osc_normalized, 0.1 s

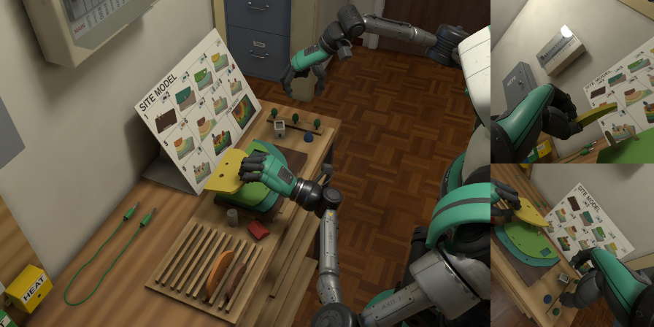R 522 -213 215, -1 -1 -100, 94 35 -1, 60, tips 15 9 124, 24 84 126, 6 85 125, -10 40 66, -22 39 60. L 577 58 150, 92 4 -38, -38 -3 -92, 2, tips 15 -22 126, 20 -39 110, 5 -40 109, -10 -40 108, -20 -39 94. Base. Camera 190 780 973, 33 -63 -70, -90 -43 -4

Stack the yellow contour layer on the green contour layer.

[0.000, 0.000, 0.000, 0.000, 0.000, 0.000, -0.26, 0.000, 0.000, 0.000, 0.000, 0.000, 0.000, 0.000, 0.000, 0.000, 0.000, 0.000, 0.000, 0.000, 0.000, 0.000, -0.014, -0.086, -0.035, 0.015, -0.096, -0.011, 1.00, 0.000, 0.000, 0.000, 0.000, 0.000, 0.000, 0.000, 0.000, 0.000, 0.000, 0.000, 0.000, 0.000, 0.000, 0.000, 0.000, 0.000, 0.000]
